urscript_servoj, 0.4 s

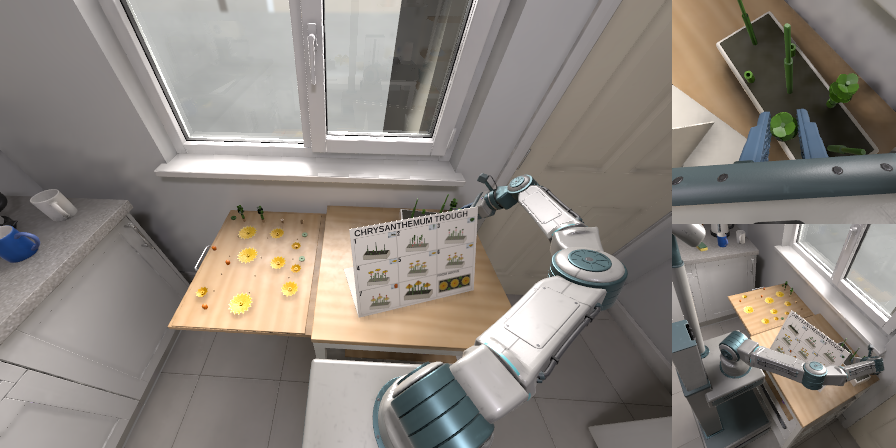R joints 61 79 71 57 -35 66 -73, 693 -280 141, 35 49 -80, 82 -58 0, 26. Torso joints 535. Base. Head 3 46. Camera 4 154 768, 70 3 -72, 5 -100 0
servoj([1.0580, 1.3847, 1.2448, 0.9888, -0.6140, 1.1501, -1.2715])
rq_move(195)
set_torso([0.535])
set_base([0.000, 0.000, 0.0000])
set_head([0.0494, 0.7981])

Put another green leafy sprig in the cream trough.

servoj([1.0556, 1.3996, 1.2374, 0.9830, -0.6161, 1.1410, -1.2825])
rq_move(255)
set_base([0.000, 0.000, -0.0002])
